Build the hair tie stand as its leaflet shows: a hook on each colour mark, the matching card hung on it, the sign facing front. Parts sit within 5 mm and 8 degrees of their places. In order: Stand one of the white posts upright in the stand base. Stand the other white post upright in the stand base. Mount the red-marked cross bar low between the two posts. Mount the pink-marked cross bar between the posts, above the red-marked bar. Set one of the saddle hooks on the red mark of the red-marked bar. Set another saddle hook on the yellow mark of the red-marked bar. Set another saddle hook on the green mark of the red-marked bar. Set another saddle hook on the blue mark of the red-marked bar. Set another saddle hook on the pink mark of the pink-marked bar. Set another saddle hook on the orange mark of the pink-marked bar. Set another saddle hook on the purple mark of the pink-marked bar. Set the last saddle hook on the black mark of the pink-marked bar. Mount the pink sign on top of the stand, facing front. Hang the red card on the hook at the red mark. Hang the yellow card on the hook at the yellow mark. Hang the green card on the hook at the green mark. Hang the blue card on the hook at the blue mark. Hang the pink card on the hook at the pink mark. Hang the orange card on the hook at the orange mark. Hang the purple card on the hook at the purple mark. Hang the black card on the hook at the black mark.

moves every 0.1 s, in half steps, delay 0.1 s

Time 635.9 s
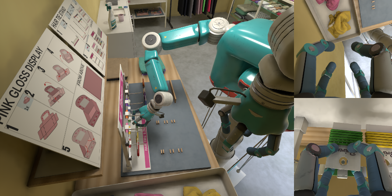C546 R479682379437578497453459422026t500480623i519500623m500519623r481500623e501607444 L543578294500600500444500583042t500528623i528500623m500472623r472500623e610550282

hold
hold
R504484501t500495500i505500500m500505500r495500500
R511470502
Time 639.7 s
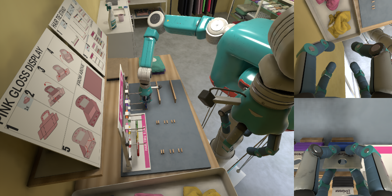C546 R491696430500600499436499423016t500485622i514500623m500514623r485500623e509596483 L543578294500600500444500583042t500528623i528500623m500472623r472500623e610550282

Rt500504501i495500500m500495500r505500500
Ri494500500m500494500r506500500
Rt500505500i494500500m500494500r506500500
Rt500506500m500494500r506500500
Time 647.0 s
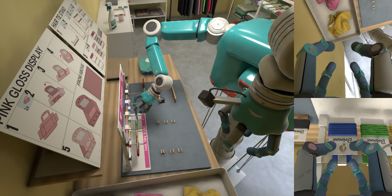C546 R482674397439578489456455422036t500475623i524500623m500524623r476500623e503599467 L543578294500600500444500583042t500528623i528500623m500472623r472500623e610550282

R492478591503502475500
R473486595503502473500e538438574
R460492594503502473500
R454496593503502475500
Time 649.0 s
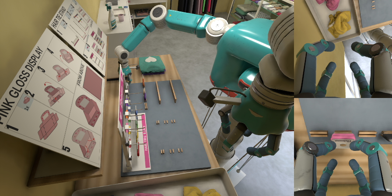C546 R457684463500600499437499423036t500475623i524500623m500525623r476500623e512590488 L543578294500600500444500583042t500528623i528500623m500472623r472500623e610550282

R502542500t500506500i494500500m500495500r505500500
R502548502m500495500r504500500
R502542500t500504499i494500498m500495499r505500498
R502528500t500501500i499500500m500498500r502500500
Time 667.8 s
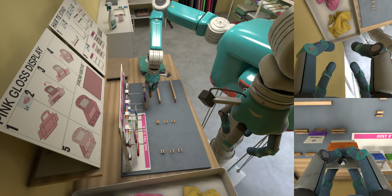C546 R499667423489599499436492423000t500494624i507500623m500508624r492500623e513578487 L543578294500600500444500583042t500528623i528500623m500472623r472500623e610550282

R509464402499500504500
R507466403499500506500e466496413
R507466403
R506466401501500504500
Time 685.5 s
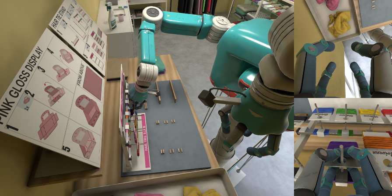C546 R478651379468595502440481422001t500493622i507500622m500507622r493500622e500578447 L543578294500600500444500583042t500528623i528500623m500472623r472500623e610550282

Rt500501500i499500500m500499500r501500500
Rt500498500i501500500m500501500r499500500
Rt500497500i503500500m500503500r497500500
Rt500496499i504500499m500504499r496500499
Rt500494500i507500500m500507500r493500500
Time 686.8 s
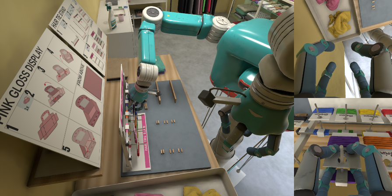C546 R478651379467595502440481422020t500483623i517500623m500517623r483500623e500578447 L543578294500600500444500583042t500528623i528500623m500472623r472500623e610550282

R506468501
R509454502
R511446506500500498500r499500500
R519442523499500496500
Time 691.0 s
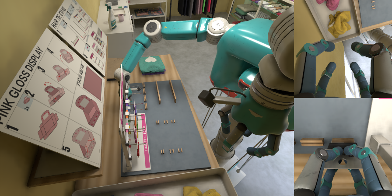C546 R460696427501600500436500423006t500491624i510500624m500510624r490500624e503601468 L543578294500600500444500583042t500528623i528500623m500472623r472500623e610550282

Rt500504497i495500497m500495497r505500497
Rt500509494i490500493m500489493r512500493
Rt500513493i485500490m500484490r517500490
Rt500513492i483500489m500483489r518500489
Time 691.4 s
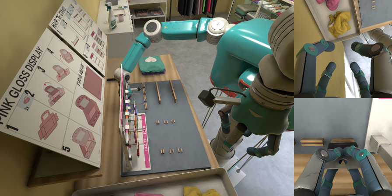C546 R460696427501600500436500423003t500492623i508500623m500508624r491500623e503601468 L543578294500600500444500583042t500528623i528500623m500472623r472500623e610550282

Rt500512493i484500490
Rm500484490
hold
hold
R502486500e497486496
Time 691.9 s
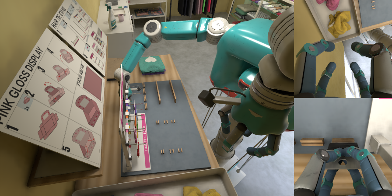C546 R460696427501600500436500423001t500493623i507500623m500507623r492500623e503601468 L543578294500600500444500583042t500528623i528500623m500472623r472500623e610550282

R500472500e498480502
R500462502e502476512
R502460502
R500464502
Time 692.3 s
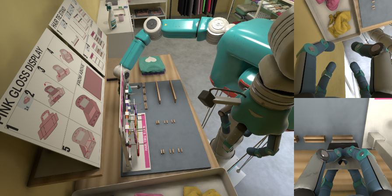C546 R460691427501600499436500423001t500493623i507500623m500507623r492500623e503597469 L543578294500600500444500583042t500528623i528500623m500472623r472500623e610550282

R502472500
R502482502
hold
hold
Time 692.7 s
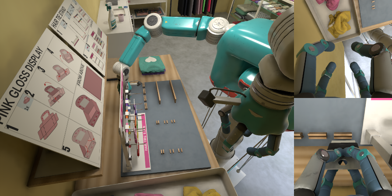C546 R460686427501600500436500423001t500493623i507500623m500507623r492500623e504594471 L543578294500600500444500583042t500528623i528500623m500472623r472500623e610550282

hold
R516488501500500502500
R535476501501500504500
R553460501499500506500
R569450498500500508500
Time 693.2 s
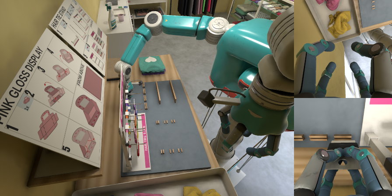C546 R464684427499600500436500423001t500493623i507500623m500507623r492500623e504591473 L543578294500600500444500583042t500528623i528500623m500472623r472500623e610550282

R576444491500500510500
R578440480500500510500
R573438467500502508500
R566436456499502506500
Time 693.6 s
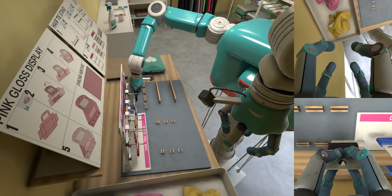C546 R479673425492600500437495423001t500493623i507500623m500507623r492500623e509582482 L543578294500600500444500583042t500528623i528500623m500472623r472500623e610550282

R561438447499500506500e497472484
R555438442500500508500
R550440435500500508500
R541442430500500508500i485499491r516499490
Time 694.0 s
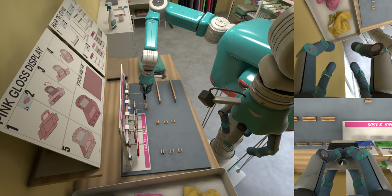C546 R492660414486599499436491423001t500493623i507500623m500507623r492500623e509576480 L543578294500600500444500583042t500528623i528500623m500472623r472500623e610550282

R517454435500500510500
R495468444498500513500i485499491r517499490
R476486464498500511500i485499491r516499490
R471500488500500508500i485499491r516499490
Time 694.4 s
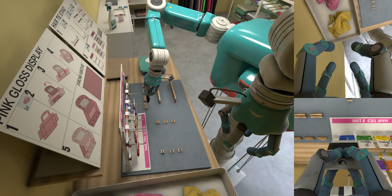C546 R496650400478598499437485423001t500493623i508500623m500507623r492500623e505574469 L543578294500600500444500583042t500528623i528500623m500472623r472500623e610550282

R482502500i485499491r516499490
Ri485499491r516499490
Ri485499491r516499490
R502498502i485499491r516499490
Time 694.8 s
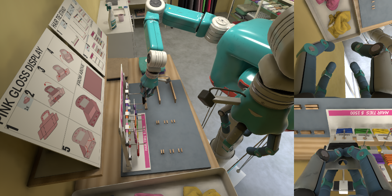C546 R492650398475597499438483423001t500493623i508500623m500507623r492500623e504575467 L543578294500600500444500583042t500528623i528500623m500472623r472500623e610550282

R498498502i485498491r516498490
R488500500i485498491r516498490
R480502500498500500500i485498491r516498490
R475502499i485498491r516498490
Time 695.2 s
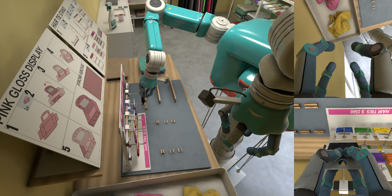C546 R490651398475597499438483424001t500493623i508500623m500507623r492500623e504575467 L543578294500600500444500583042t500528623i528500623m500472623r472500623e610550282

R471500500i485498491r516498490
R471500498498500502500i485498491r516498490
R469500496499500506500i485498491r516498490
R465498497500500508500i485498491r516498490
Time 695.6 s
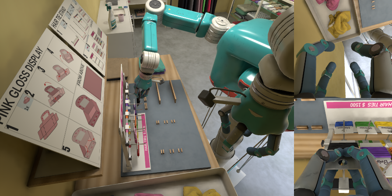C546 R484652397474596498438481424001t500493623i508500623m500507623r492500623e504576467 L543578294500600500444500583042t500528623i528500623m500472623r472500623e610550282

R463496499500500508500i485498491r516498490
R475498499499500506500i485498491r516498490
R487502498i485498491r516498490
Ri485498491r516498490
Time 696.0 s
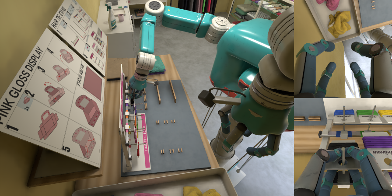C546 R477652397469595497439478424001t500493623i508500623m500507623r492500623e503577466 L543578294500600500444500583042t500528623i528500623m500472623r472500623e610550282

Ri485498491r516498490
Ri485498491r516498490
Ri485498491r516498490
Rt500509495i488498493m500488493r513498493
Rt500503499i496499498m500496498r504499498
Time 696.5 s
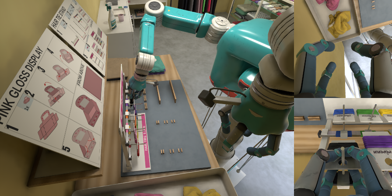C546 R476652397469595497439478424001t500493623i508500623m500507623r492500623e503578466 L543578294500600500444500583042t500528623i528500623m500472623r472500623e610550282

Rt500499500i501500500m500501500r499500500
Rt500498500i502500500m500502500r498500500
Rt500497499i503500499m500503499r497500499
Rt500496500i504500500m500504500r496500500
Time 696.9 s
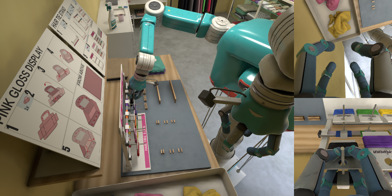C546 R476652397469595497439478424005t500491624i509500623m500509623r490500624e503577466 L543578294500600500444500583042t500528623i528500623m500472623r472500623e610550282

Rt500492500i508500500m500508500r492500500
Rm500506500r494500500
Rt500496500i504500500m500504500
hold
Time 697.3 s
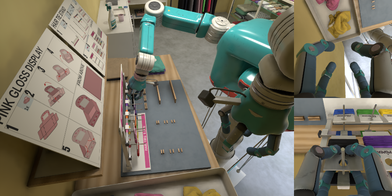C546 R476652397469595497439478424018t500484623i515500623m500515623r485500623e503578466 L543578294500600500444500583042t500528623i528500623m500472623r472500623e610550282

hold
hold
R504484501t500493500i507500500m500508500r493500500
R506470501e504478501
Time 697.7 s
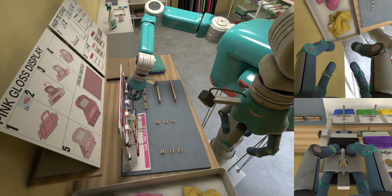C546 R476652397469595497439478424020t500483623i517500623m500517623r483500623e503578466 L543578294500600500444500583042t500528623i528500623m500472623r472500623e610550282

R507458503e506478507
R509450502m500504501e507476507
R511438502499500506500e510472508
R512428500498500513500m500500501
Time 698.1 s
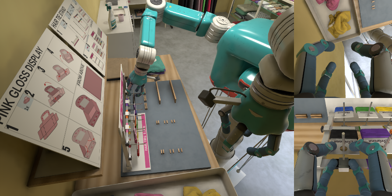C546 R478643397468595497439478424035t500476623i523500623m500524623r476500623e505573467 L543578294500600500444500583042t500528623i528500623m500472623r472500623e610550282

R509432496496500521500m500499500
R505444495496500529500
R500452492497500533500
R498454490499500533500
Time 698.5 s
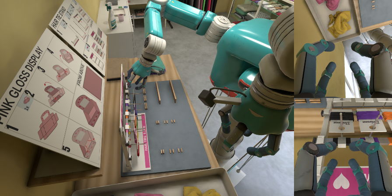C546 R479630396452588495445465424034t500476623i524500623m500524624r476500623e507568469 L543578294500600500444500583042t500528623i528500623m500472623r472500623e610550282

R498456490498500529500
R500460492497500527500
R501470496498500521500
R500478498499498515500
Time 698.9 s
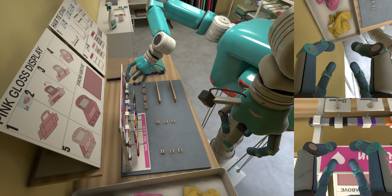C546 R478621394434575493453453425034t500476623i524500623m500524624r476500623e507565468 L543578294500600500444500583042t500528623i528500623m500472623r472500623e610550282

R500488498
hold
hold
hold
R494500501
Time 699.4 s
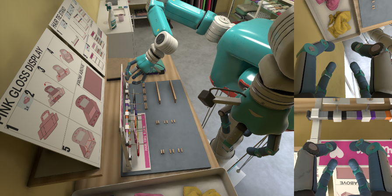C546 R477619393431572493456451425034t500476623i524500623m500524624r476500623e507565468 L543578294500600500444500583042t500528623i528500623m500472623r472500623e610550282

R486502501
R482502500
R484500499
R490498500
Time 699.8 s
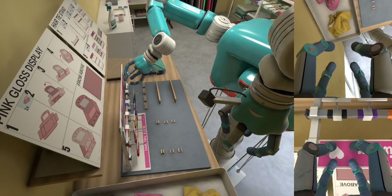C546 R474620393431572493456451425034t500476623i524500623m500524624r476500623e507566468 L543578294500600500444500583042t500528623i528500623m500472623r472500623e610550282

R492498500
R494496501
R496498501
R498498500
